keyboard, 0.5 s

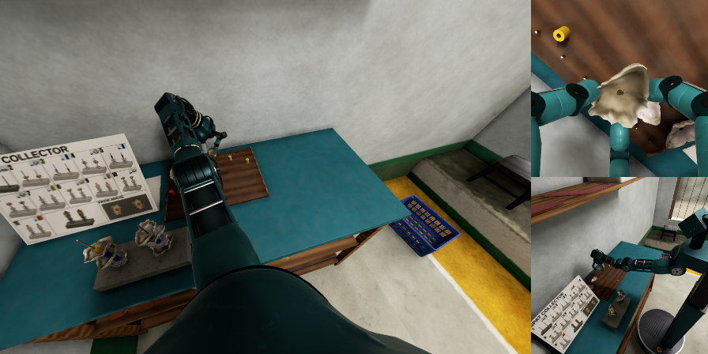R -237 500 565, -4 99 10, -80 3 -60, 41, tips 0 -27 152, 25 14 152, -26 15 152. Base. Camera 622, 0 77 64, 100 0 0

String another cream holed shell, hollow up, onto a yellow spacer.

> r35 x15
